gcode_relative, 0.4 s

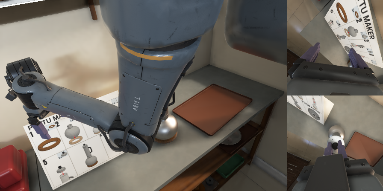R 470 39 352, 15 17 -97, 71 -70 -1, 20. L 448 471 322, 4 0 -100, 76 -65 3, 94. Base. Camera -102 341 712, 76 -30 -57, -44 -89 -12

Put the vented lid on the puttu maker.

T1 G91 G1 X-0.6 Y-0.6 Z-6.3 A-0.7 B0.6 C0.0 S9.2
